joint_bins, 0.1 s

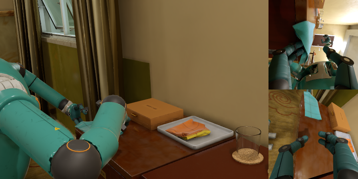R joints 24 80 -8 137 88 -42 37, 399 -159 111, 34 71 -61, 87 1 50, 27, tips 0 -23 146, 12 21 147, -12 22 146. L joints 59 79 -79 83 12 69 -136, 439 248 23, 10 -99 -9, 1 -9 100, 54, tips 0 36 146, 12 -36 147, -12 -35 147. Torso joints 420. Base. Camera -33 -1063 520, 48 84 -26, 86 -51 -7

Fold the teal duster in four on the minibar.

128 128 128 128 128 128 128 55 128 128 128 128 128 128 128 128 128 128 128 128 128 128 128 128 92 128 127 128 128 129 128 128 129 128 128 128 128 128
